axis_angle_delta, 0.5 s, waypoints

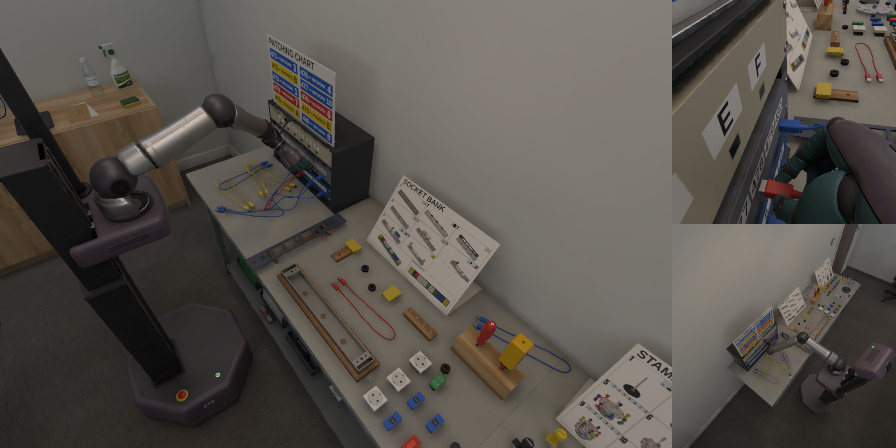R 730 101 941, 60 -4 -80, -6 -100 0, 0, tips 10 41 122, 15 63 126, 7 45 62, -10 42 56, -22 42 51. Base. Camera 109 -998 1842, 41 58 -70, 83 -56 2

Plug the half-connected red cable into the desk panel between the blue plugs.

position: -2.2 -0.6 -0.2; rotation: -0.12 -0.36 0.93 1.5; gripper: 1.3; thumb: 0.3 -1.3 0.1; index: 0.0 0.7 -0.1; middle: 0.0 0.0 0.2; ring: 0.0 -0.2 0.3; little: 0.0 0.0 0.3
base: 0.1 0.0 0.0
